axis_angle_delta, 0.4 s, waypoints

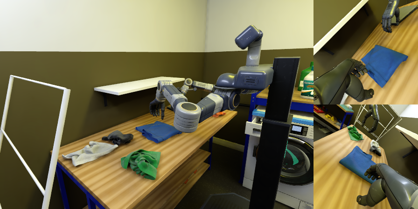R 546 -74 936, 1 8 -100, 15 99 8, 62, tips 15 8 125, 21 86 125, 4 85 125, -13 86 122, -28 89 109. L 455 271 999, 0 -3 -100, -91 42 -1, 50, tips 15 -14 124, 21 -79 125, 4 -79 125, -12 -80 121, -28 -82 109. Base. Camera -182 1013 1354, 64 -72 -28, -75 -66 -3

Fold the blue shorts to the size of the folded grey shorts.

right position: 1.8 11.8 -5.9; rotation: 0.78 -0.18 0.60 3.4; gripper: 6.3; thumb: 0.0 0.0 0.0; index: 0.0 0.0 0.0; middle: 0.0 -0.1 0.0; ring: 0.0 0.0 0.0; little: 0.0 0.0 0.0
left position: 0.0 0.0 0.0; gripper: 5.0; thumb: 0.0 0.0 0.0; index: 0.0 0.0 0.0; middle: 0.0 0.0 0.0; ring: 0.0 0.0 0.0; little: 0.0 0.0 0.0
base: 0.0 0.0 0.0
